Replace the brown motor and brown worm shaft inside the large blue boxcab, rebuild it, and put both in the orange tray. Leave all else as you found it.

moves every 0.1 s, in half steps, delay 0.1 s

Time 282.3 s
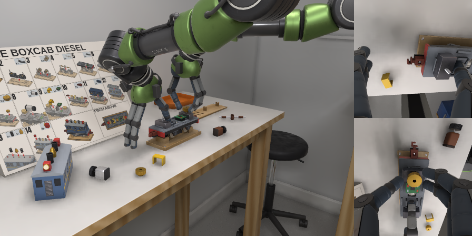C519 R504567472504600498586496449029t500476645i512523646m488522647e599497442 L481576442508599511562486577126t500575646i512425647m488426646e528492371

Rt500504500i500497500m500495499
Rt500505500i500496500m500494499
Rt500505500
Rt500504500i500496500m500496500
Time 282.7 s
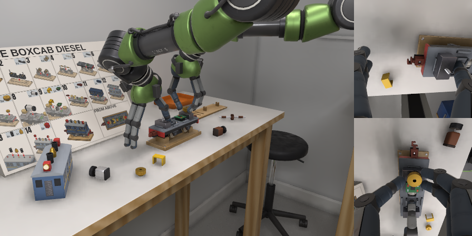C519 R504567472503600498586496449022t500480645i512520646m488518646e600497442 L481576442508599511562486577126t500575646i512426647m488426646e528492371

Rt500501500i500499500m500501500
Rt500506498i500496499m500495499
Rt500512495i500492497m500490496
Rt500508497i500495499m500493498 Lt500487505
R502498500500504500500t500507497i500496499m500494498
R502498502500530500500t500508496i500495498m500493497
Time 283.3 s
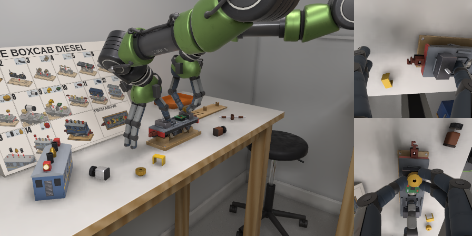C519 R504568472503600498586496449015t500484644i512517646m488516646e600497442 L481576442508599511562486577126t500575646i512425647m488426646e528492371

R502498504500564500500t500510496i500493498m500491497
R502498504500600498500
R504496504500624500500t500512495i500492497m500490496 Lt500486505
R504496502500636500500m500489496
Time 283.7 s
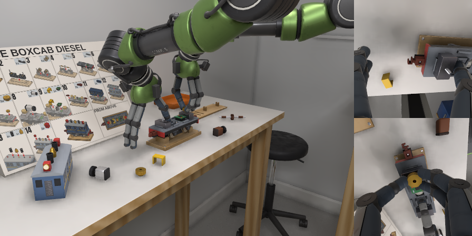C519 R505568472503600496558495418014t500484644i512516646m488516646e597496441 L481576442508599511562486577126t500576646i512426647m488426646e528492371

R506498502502642500500t500513495i500491497m500488496
R506498500502642500500t500515494i500490496m500486495
R506498500502642500500t500516493i500489495m500485494
R506498500500642500500t500516493i500487495m500484494
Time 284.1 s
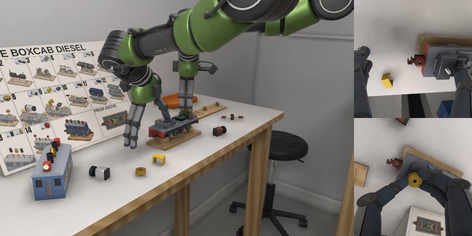C519 R505568473498600495475495403014t500485644i512516645m488516646e586492442 L481576442508599511562486577126t500575646i512425647m488426646e528492371

R506496498500642498500i500488495
R504496498498642498500
R504498498498642498500
R504498498498642498500
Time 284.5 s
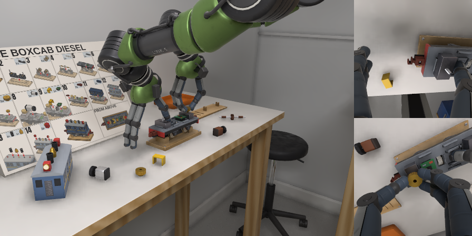C519 R506568472495600498410495458013t500485644i512516645m488516646e574484446 L481576442508599511562486577126t500575646i512425647m488426646e528492371

R502498498500642498500
R502498496500642500500t500515494i500488496m500485494 Lt500485504
R502498496498642500500
R500496498498642500500
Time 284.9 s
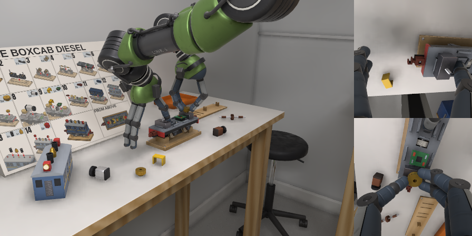C519 R506568472496600503410495542013t500485644i512516645m488516646e568479452 L481576442508599511562486577126t500575645i512425647m488426646e528492371

R500498498498642500500
R500498498498642502500t500514495i500489496m500486495 Lt500486505
R498498500500644502500t500513495m500487495
R498498500500644502500i500490496m500488495
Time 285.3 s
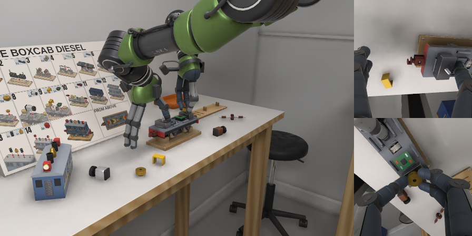C519 R505568471499600505474495596013t500485644i512516646m488515646e576484454 L481576442508599511562486577126t500575645i512425647m488426646e528492371

R498498500500644502500t500512495i500491497m500489496
R498498502500644504500t500511495i500492497m500490496
R496498502500644504500t500511496
R496498502500644504500t500511496i500493497m500491496
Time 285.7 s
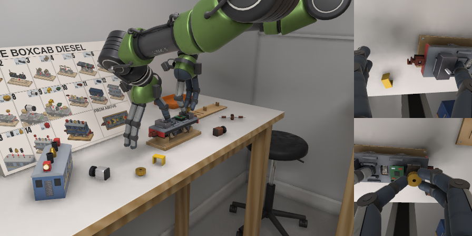C519 R505568471504600504558495581014t500484644i512515645m488515646e589492450 L481576442508599511562486577126t500575645i512426647m488426646e528492371

R498498504502640504500m500490496
R500498504502624504500t500512495i500493497
R502498504502602504500
R502498502502566504500 Lt500486506
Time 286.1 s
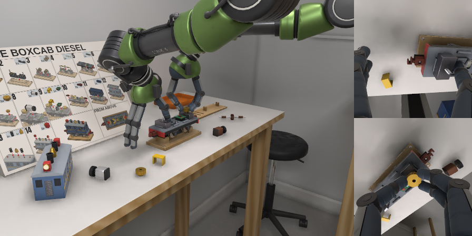C519 R505568472505600499599495513014t500484645i512515645m488515646e598496445 L481576442508599511562486577126t500575645i512426647m488426646e528492371

Rt500513495
Rt500514495i500492497m500489496
Rt500514494
hold
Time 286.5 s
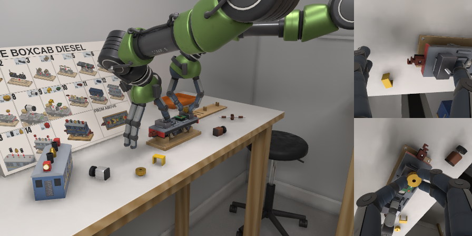C519 R504568472504600498600496492014t500484645i512515645m488515646e600497443 L481576442508599511562486577126t500575646i512425647m488426646e528492371

Rt500511496i500494498m500492497
R502498502502502500500t500504499i500498499m500497499 Lt500486504
R502498502502498500500t500499500i500501500m500501500
R500498500502470500500t500498500i500502500m500502500
R498498498502434500500t500497500i500504500m500503500
R498498498502398500500t500497500i500504500m500504500
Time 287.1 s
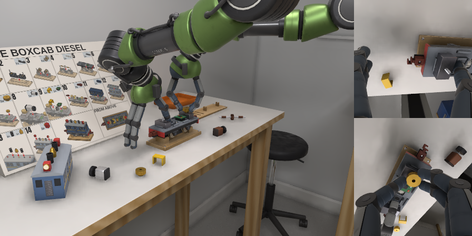C519 R505568472505600499600495496017t500482645i512516645m488516646e600497443 L481576442508599511562486577126t500575646i512425647m488426646e528492371

R500498496502374502500i500502500
R502498498500362502500
R502498496498358502500t500499500i500501500m500502500
R502498498498358500500t500498500i500502501m500502500 Lt500487504
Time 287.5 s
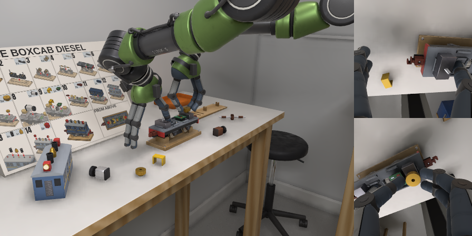C519 R505568472504600503585495553023t500479645i512519645m488519646e595494447 L481576442508599511562486577126t500575646i512426647m488426646e528492371

R502498498500358500500i500503501
R504498500500358500500m500502500
R504498500500358498500
R504498500500358498500
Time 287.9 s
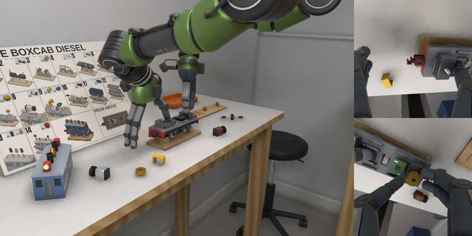C519 R505568471500600505514495599027t500477645i512521646m488521646e583488453 L481576442508599511562486577126t500575645i512426647m488426646e528492371

R504498500500358498500 Lt500487505
R504498500500358498500
R502498500500358498500
R502498502502358498500
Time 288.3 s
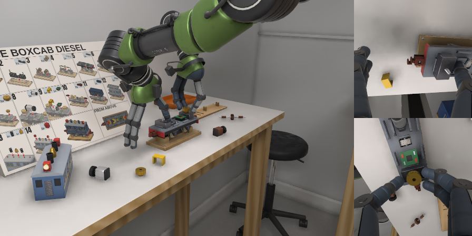C519 R506568472496600503433495574028t500477645i512522646m488522646e571481454 L481576442508599511562486577126t500575645i512425647m488426646e528492371

R502498502502358498500
R502498502502358500500
R502498502502358500500
R502500502502358500500
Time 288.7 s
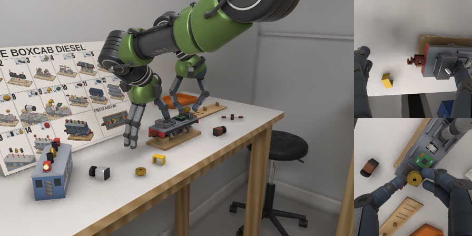C519 R506568472495600499401495484028t500477645i512522646m488522646e570481449 L481576442508599511562486577126t500575645i512425647m488426646e528492371

R500500502502358498500
R500500502502358498500
R498498502502358500500
R498498502502358500500
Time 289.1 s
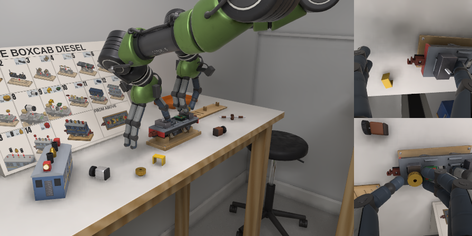C519 R505568473497600495449495414028t500477645i512522646m488523646e580488444 L481576442508599511562486577126t500575645i512425647m488426646e528492371

R496498500502358500500
R496500500502360502500
R498500498500362502500
R500502498500376502500
